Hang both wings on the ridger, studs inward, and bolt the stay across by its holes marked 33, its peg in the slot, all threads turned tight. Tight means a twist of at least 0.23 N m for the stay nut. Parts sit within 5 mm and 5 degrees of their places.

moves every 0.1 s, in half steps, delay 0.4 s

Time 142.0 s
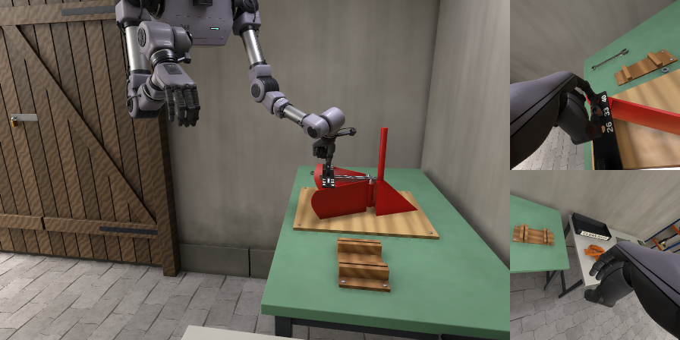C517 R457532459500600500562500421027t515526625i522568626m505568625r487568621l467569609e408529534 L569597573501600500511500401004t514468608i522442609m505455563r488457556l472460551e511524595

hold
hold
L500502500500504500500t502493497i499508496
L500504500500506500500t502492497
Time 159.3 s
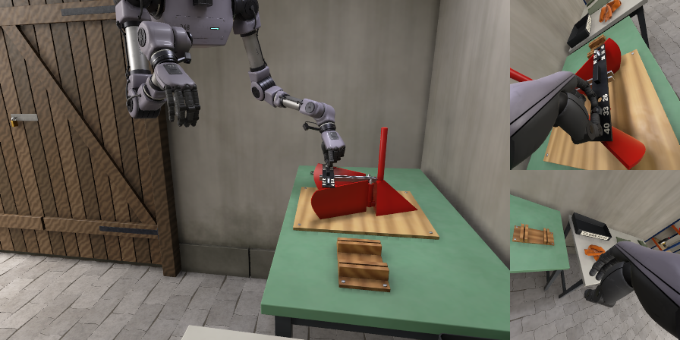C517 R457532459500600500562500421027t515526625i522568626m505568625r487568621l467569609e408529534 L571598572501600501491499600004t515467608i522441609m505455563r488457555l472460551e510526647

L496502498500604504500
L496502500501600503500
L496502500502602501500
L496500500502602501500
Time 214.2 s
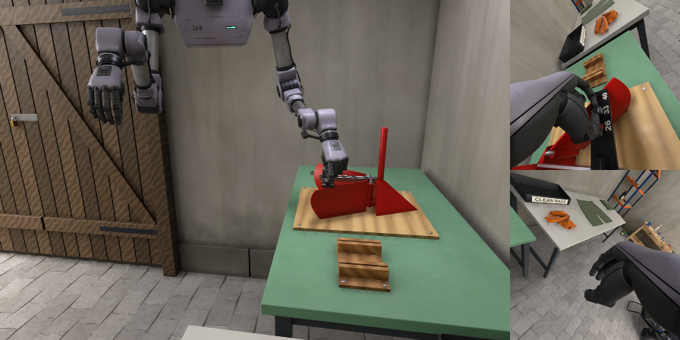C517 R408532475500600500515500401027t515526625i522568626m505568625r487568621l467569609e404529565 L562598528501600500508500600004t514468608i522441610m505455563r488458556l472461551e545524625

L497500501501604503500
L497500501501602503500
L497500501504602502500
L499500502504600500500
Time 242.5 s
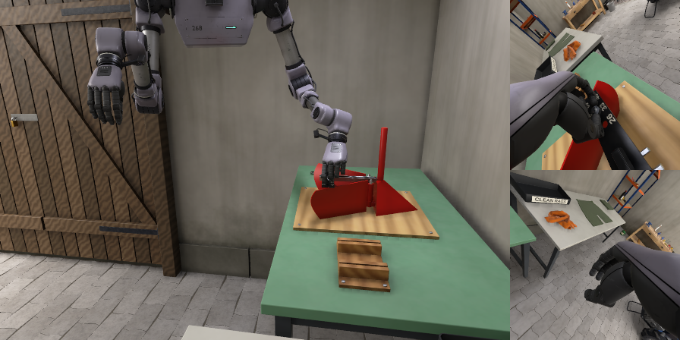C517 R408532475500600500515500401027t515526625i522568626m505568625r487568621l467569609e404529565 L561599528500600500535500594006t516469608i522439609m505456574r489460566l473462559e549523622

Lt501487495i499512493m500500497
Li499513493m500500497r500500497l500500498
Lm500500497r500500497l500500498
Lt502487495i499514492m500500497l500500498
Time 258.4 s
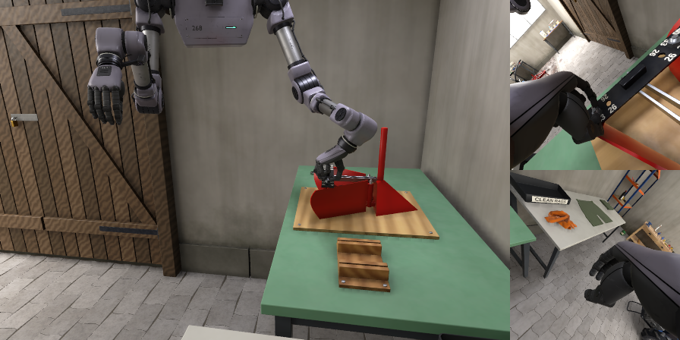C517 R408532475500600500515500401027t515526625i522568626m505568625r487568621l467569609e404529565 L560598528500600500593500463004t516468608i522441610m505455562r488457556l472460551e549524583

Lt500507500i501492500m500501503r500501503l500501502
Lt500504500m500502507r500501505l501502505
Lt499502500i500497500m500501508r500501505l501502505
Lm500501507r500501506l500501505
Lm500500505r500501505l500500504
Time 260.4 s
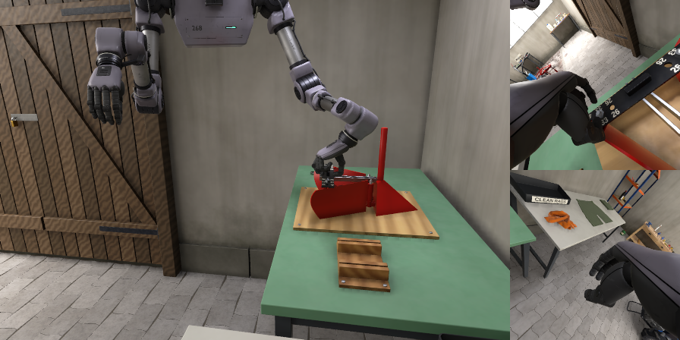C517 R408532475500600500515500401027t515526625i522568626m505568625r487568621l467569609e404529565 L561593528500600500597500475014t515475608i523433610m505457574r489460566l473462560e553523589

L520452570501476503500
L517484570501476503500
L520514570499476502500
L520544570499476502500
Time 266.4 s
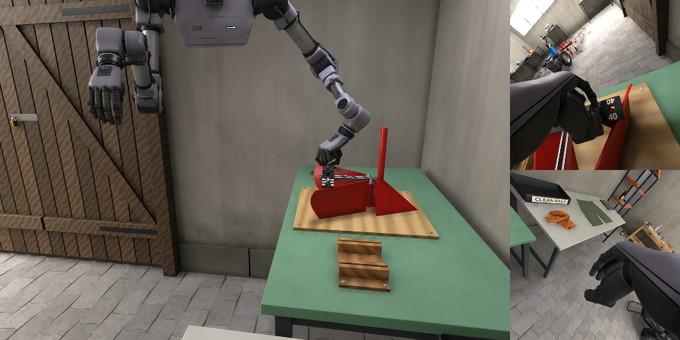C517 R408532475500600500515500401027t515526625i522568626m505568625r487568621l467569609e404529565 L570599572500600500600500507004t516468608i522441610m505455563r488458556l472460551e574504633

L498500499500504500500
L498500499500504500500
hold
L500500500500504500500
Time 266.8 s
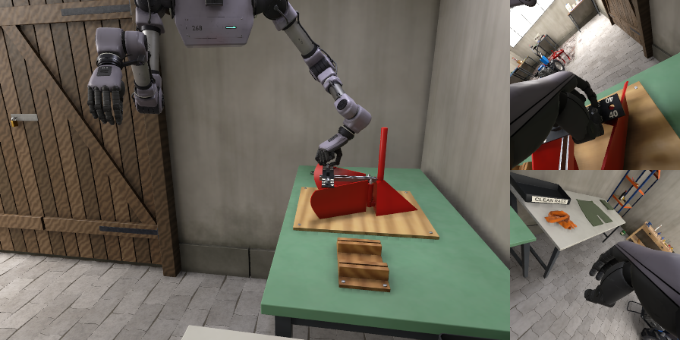C517 R408532475500600500515500401027t515526625i522568626m505568625r487568621l467569609e404529565 L570599572500600500600500498004t516468608i522441610m505455563r488458556l472460551e573506631

hold
L498500499500504500500
hold
hold
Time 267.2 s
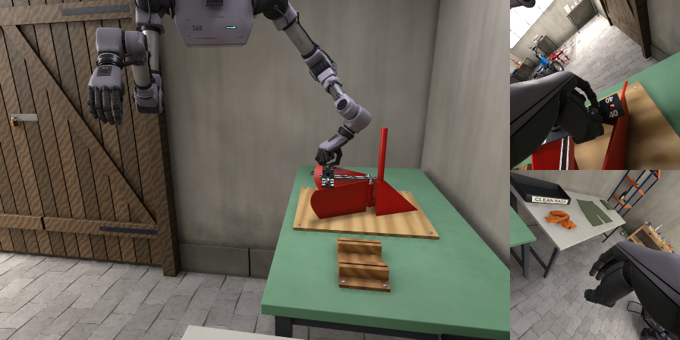C517 R408532475500600500515500401027t515526625i522568626m505568625r487568621l467569609e404529565 L570599572500600500600500496004t517468608i522441610m505455563r488458556l472460551e572506631

hold
L500502500500504500500
hold
hold
hold
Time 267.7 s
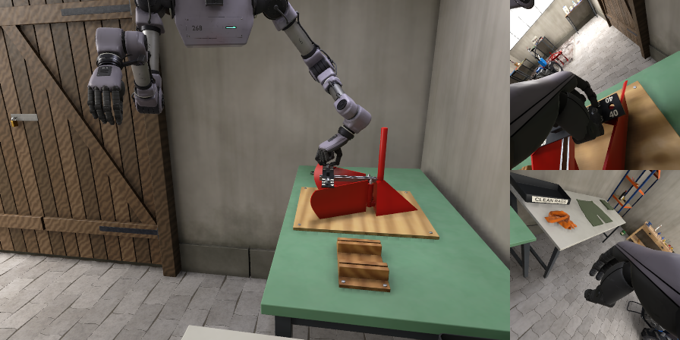C517 R409532475500600500515500401027t515526625i522568626m505568625r487568621l467569609e404529565 L570599572500600500600500495004t517468609i522441610m505455563r488458556l472460551e572506631

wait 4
Lt500486493i499513492
Lt500498499i500503499
Lt500501500i500499500
hold
L500500500t500501500i500498500
Lt500502500
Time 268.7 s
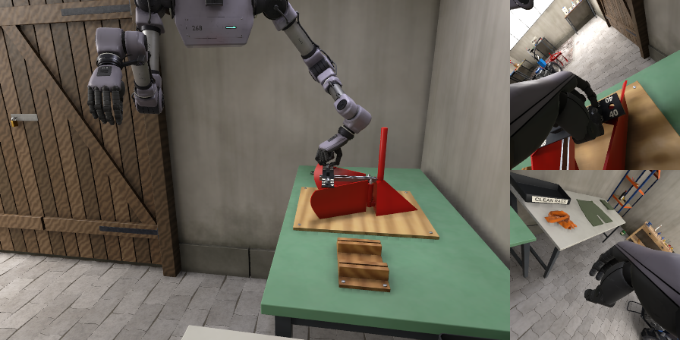C517 R408532475500600500515500401027t515526625i522568626m505568625r487568621l467569609e404529565 L570599572500600500600500494004t517468608i522441610m505455563r488458556l472460551e572507631

Lt500505500i500496500
Lt500506500i501493500m500501505r500501504l500501503
Lt499504500m500501506r500502506l501502505
Lt499501500m500500506r500502506l501502506
Lm500500506r500501505l500501505
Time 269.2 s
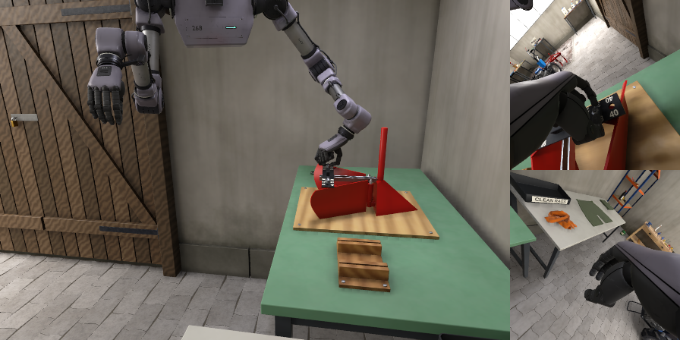C517 R408532475500600500515500401027t515526625i522568626m505568625r487568621l467569609e404529565 L570599572500600500600500494007t517470608i522439610m505455563r488458556l472460551e572507630

Lm500500505r500500504
Ll500500502
Lm500500502
hold
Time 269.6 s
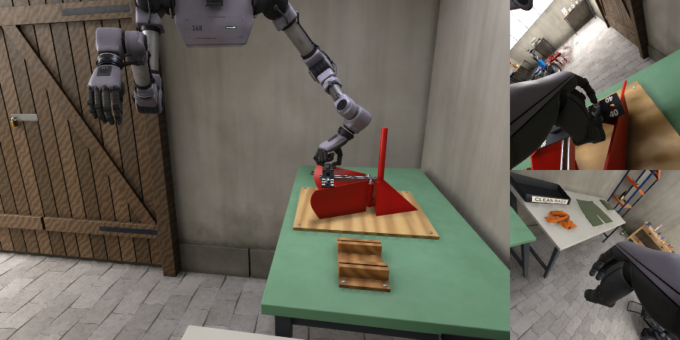C517 R408532475500600500515500401027t515526625i522568626m505568625r487568621l467569609e404529565 L570599572500600500600500494015t516475608i523433610m505456569r489460563l473463557e572507630

Lt500503500i500497500
Lt500506500i501494500
Lt500509501i501491500
Lt500510504i501490504
Lt500511508i501492507
Lt500511512i501490512
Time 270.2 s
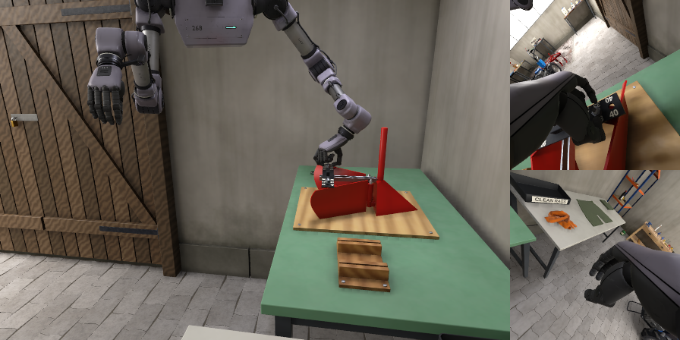C517 R408532475500600500515500401027t515526625i522568626m505568625r487568621l467569609e404529565 L570599572500600500600500494016t516475608i523432610m505457574r489460566l473463559e572507630

Lt500507510i501493510
Li500495506
hold
Lt500501501
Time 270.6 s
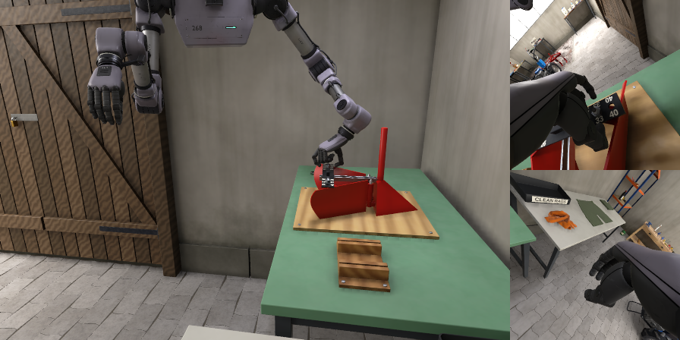C517 R408532475500600500515500401027t515526625i522568626m505568625r487568621l467569609e404529565 L570599572500600500600500494036t516489615i524418616m505457574r489460566l473463559e572507630

L500498500
L500492500
L500482500
L498468495500496500500
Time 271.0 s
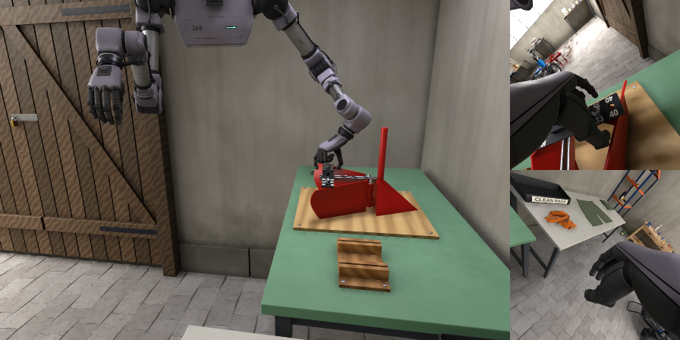C517 R408532475500600500515500401027t515526625i522568626m505568625r487568621l467569609e404529565 L570599572500600500600500494045t515494623i524411625m505457574r489460566l473463559e572507630

L497456483500488500500
L493446468499478502500
L488440452499466502500
L483436434500454500500
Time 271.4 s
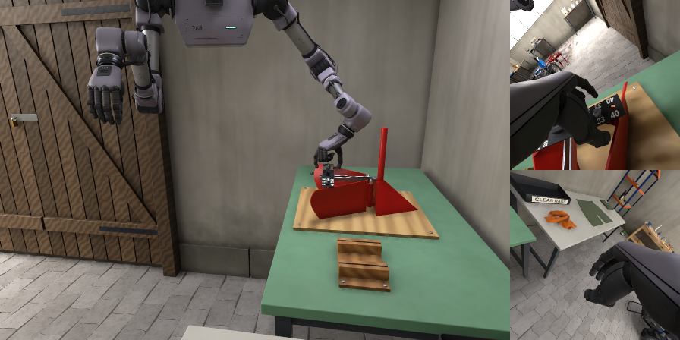C517 R408532475500600500515500401027t515526625i522568626m505568625r487568621l467569609e404529565 L570596572500600500600500494046t515495623i524411625m505457574r489460566l473463559e575503632

L481438424499448502500
L480436417499444502500
L481440420500446500500
L481446429499452502500
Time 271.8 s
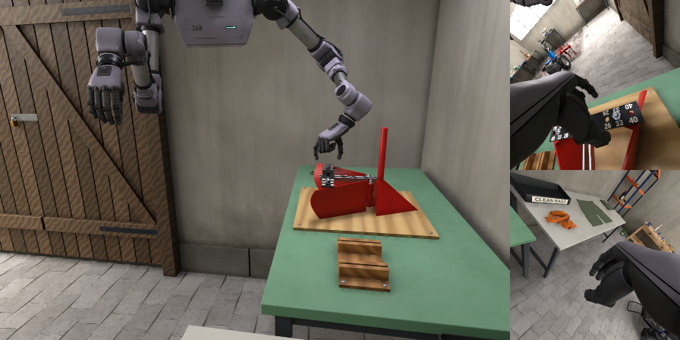C517 R408532475500600500515500401027t515526625i522568626m505568625r487568621l467569609e404529565 L568585565500600500599500510046t515495623i524411625m505457574r489460566l473463559e582495632

L484456441497460501500
L491468460498472499500
L495484478498484499500
L500494491
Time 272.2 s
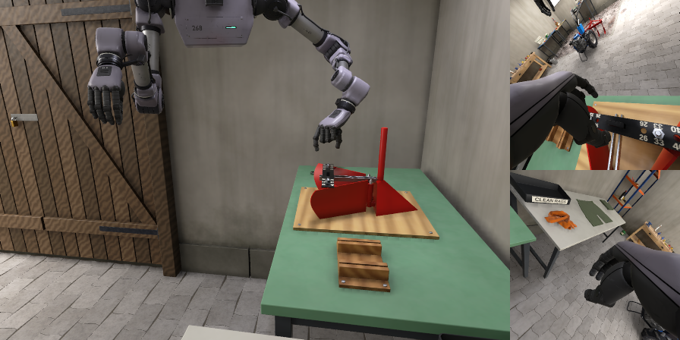C517 R409532475500600500515500401027t515526625i522568626m505568625r487568621l467569609e404529565 L564571548500600501588500548046t515495623i524411625m505457574r489460566l473463559e588489630

hold
hold
hold
hold
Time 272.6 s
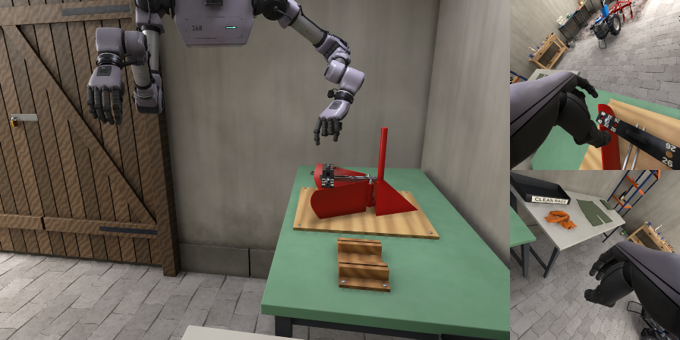C517 R408532475500600500515500401027t515526625i522568626m505568625r487568621l467569609e404529565 L562564539500600500575500566046t515495623i524411625m505457574r489460566l473463559e587490630

hold
hold
hold
hold
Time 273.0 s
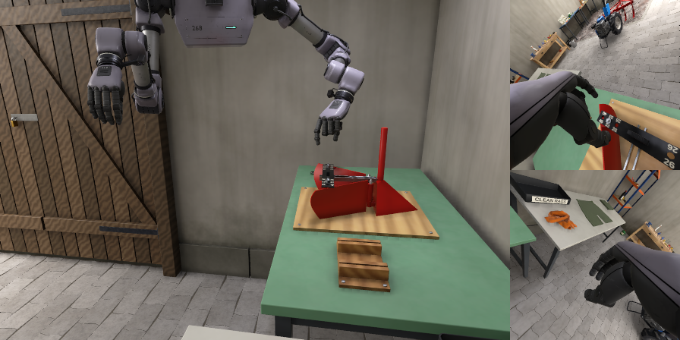C517 R408532475500600500515500401027t515526625i522568626m505568625r487568621l467569609e404529565 L562564538500600499575500567046t515495623i524411625m505457574r489460566l473463559e587490630

hold
hold
hold
hold
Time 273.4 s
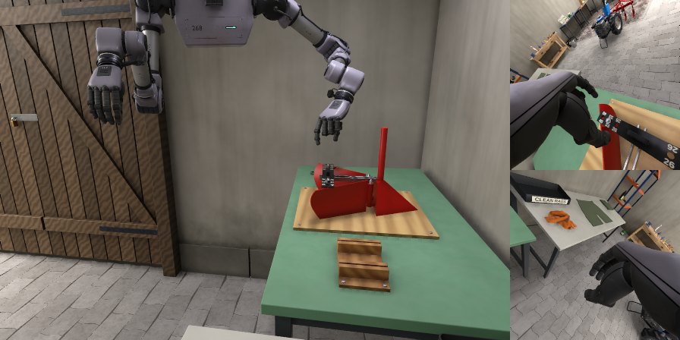C517 R408532475500600500515500401027t515526625i522568626m505568625r487568621l467569609e404529565 L562564539500600499575500567046t515495623i524411625m505457574r489460566l473463559e587490630

done
